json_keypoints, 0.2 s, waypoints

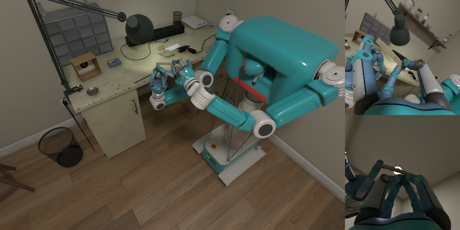R 554 -196 1056, -4 12 99, 100 2 4, 2, tips 0 -8 122, 7 0 122, 0 7 122, -8 0 122. L 497 -170 1079, -8 -99 8, -16 9 98, 4, tips 0 8 123, 75 0 122, 0 -10 122, -76 0 122. Camera 881 372 1540, -37 -52 -77, -82 57 1
{"right": {"points": [559.6, -210.3, 937.4, 543.4, -196.3, 1056.0, 565.2, -195.9, 1056.9], "thumb": [0.0, -8.2, 122.4], "index": [7.1, 0.0, 121.9], "middle": [0.0, 7.1, 121.8], "ring": [-8.0, 0.0, 122.3]}, "left": {"points": [507.3, -50.9, 1069.9, 495.4, -169.0, 1091.1, 499.1, -171.2, 1067.3], "thumb": [0.0, 7.9, 122.9], "index": [75.1, 0.0, 121.6], "middle": [0.0, -9.6, 122.3], "ring": [-75.6, 0.0, 122.0]}}

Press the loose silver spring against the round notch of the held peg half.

{"right": {"points": [558.4, -211.1, 937.6, 544.7, -195.4, 1056.2, 564.8, -198.3, 1057.2], "thumb": [0.0, -6.5, 121.8], "index": [5.0, 0.0, 120.8], "middle": [0.0, 4.9, 120.3], "ring": [-4.3, 0.0, 120.4]}, "left": {"points": [505.8, -51.9, 1070.8, 495.2, -170.3, 1090.2, 498.2, -172.1, 1070.5], "thumb": [0.0, -9.8, 111.2], "middle": [0.0, 14.2, 105.4], "ring": [-75.5, 0.0, 122.1]}}
